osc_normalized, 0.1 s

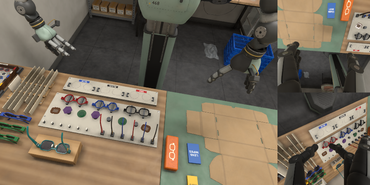R 361 -497 215, 6 39 -92, 30 87 39, 29, tips 0 -25 145, 23 100 132, 0 22 146, -23 100 132. L 487 289 327, 0 0 -100, 0 -100 0, 126, tips 0 76 145, 23 -74 147, 0 -74 147, -23 -74 147. Base. Camera 991 -34 815, -61 -4 -79, -16 98 8

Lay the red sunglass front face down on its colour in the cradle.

[0.057, 0.083, -0.031, -0.003, 0.009, 0.038, 0.54, 0.000, 0.000, 0.000, 0.000, 0.000, 0.000, 0.000, 0.000, 0.000, 0.000, 0.000, 0.000, 0.000, 0.000, 0.000, 0.000, 0.000, 0.000, -1.00, 0.000, 0.000, 0.000, 0.000, 0.000, 0.000, 0.000, 0.000, 0.000, 0.000, 0.000, 0.000, 0.000, 0.000, 0.000]
